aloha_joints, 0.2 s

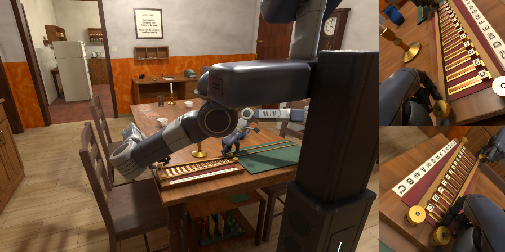R joints 38 62 -93 75 97 -62 -67, 470 -71 806, 0 0 -100, -10 99 0, 20, tips 17 22 107, 17 71 108, 6 44 69, -10 41 60, -22 40 55. L joints 62 61 -84 64 98 -75 -83, 493 308 806, -1 1 -100, -21 98 1, 19, tips 17 -23 107, 17 -71 108, 6 -43 70, -10 -41 60, -22 -40 54. Torso joints 573. Base. Camera -413 464 1375, 88 -30 -36, -33 -94 -1
[1.085, 1.060, -1.464, 1.119, 1.703, -1.317, -1.442, 0.20, 0.017, -0.023, 0.107, 0.017, -0.071, 0.108, 0.006, -0.043, 0.070, -0.010, -0.041, 0.060, -0.022, -0.040, 0.054, 0.658, 1.081, -1.616, 1.312, 1.694, -1.086, -1.163, 0.21, 0.017, 0.022, 0.107, 0.017, 0.071, 0.108, 0.006, 0.044, 0.069, -0.010, 0.041, 0.060, -0.022, 0.040, 0.055, 0.573, 0.000, 0.000, 0.000]

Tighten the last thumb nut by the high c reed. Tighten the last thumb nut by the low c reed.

[1.256, 0.995, -1.526, 1.346, 1.523, -1.081, -0.988, 0.20, 0.017, -0.023, 0.107, 0.017, -0.071, 0.108, 0.006, -0.043, 0.074, -0.010, -0.039, 0.064, -0.021, -0.039, 0.058, 0.482, 1.118, -1.550, 1.093, 1.811, -1.347, -1.590, 0.19, 0.017, 0.023, 0.107, 0.017, 0.070, 0.108, 0.006, 0.044, 0.073, -0.010, 0.039, 0.064, -0.021, 0.039, 0.058, 0.574, 0.000, 0.000, 0.000]
